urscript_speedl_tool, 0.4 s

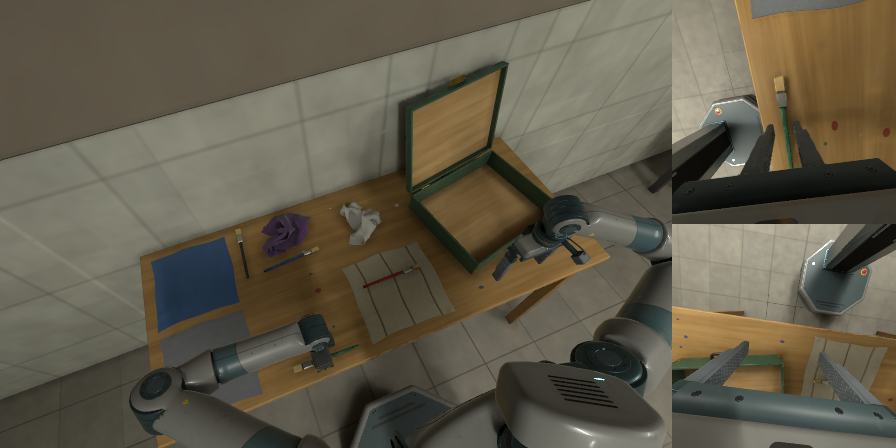R 474 918 434, 0 100 0, -93 0 -36, 128. L -87 1112 241, 0 100 0, -34 0 94, 35. Base. Camera 1168, -3 84 54, 100 4 0

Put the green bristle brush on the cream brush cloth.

speedl(in_tool([0.000, 0.000, 0.000, 0.00, 0.00, 0.00]), a=5) # right
rq_move(0) # right
speedl(in_tool([0.000, 0.002, 0.019, 0.00, 0.00, 0.01]), a=5) # left
rq_move(185) # left
set_base([0.000, 0.000, 0.000])
